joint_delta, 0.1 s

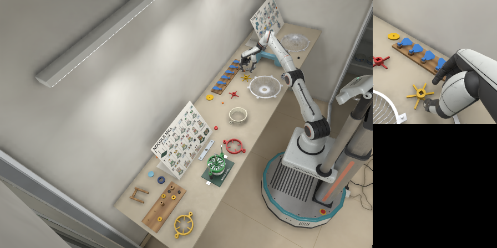R joints 47 64 26 9 105 -85, 678 -402 62, -8 37 -93, 98 21 -1, 25, tips 21 33 177, 22 99 178, 9 62 105, -14 57 94, -30 56 85. Torso joints 408. Base. Camera 104 1074 1527, 41 -44 -80, -85 -50 -16

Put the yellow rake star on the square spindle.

R498473555515470497501t500501500i500500500m499500500r500500500l500500500 B500500500
